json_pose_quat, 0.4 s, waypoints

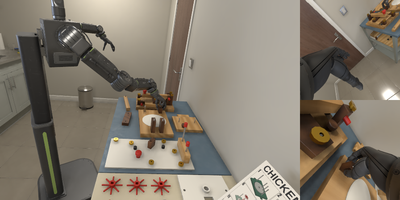R 625 -262 913, -11 -19 -98, 88 -47 -1, 17, tips 11 24 104, 20 52 106, 5 54 105, -8 36 47, -18 35 42. L 532 533 1203, 0 0 -100, -82 57 0, 81, tips 13 10 103, 18 -89 104, 3 -90 105, -11 -90 102, -24 -88 86. Base. Camera -93 -1118 1469, 54 74 -41, 83 -55 10
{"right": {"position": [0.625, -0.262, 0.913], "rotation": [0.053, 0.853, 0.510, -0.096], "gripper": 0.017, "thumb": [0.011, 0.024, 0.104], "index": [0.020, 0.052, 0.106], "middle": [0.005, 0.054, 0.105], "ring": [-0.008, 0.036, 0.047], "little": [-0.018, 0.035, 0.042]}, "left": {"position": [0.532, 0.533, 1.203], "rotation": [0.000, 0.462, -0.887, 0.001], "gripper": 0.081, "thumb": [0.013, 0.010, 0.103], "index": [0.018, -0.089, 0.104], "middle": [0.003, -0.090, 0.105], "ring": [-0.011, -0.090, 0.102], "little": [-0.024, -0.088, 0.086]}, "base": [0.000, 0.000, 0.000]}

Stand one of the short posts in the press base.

{"right": {"position": [0.622, -0.263, 0.912], "rotation": [0.048, 0.879, 0.465, -0.096], "gripper": 0.002, "thumb": [0.014, 0.040, 0.100], "index": [0.018, 0.041, 0.102], "middle": [0.005, 0.048, 0.103]}}
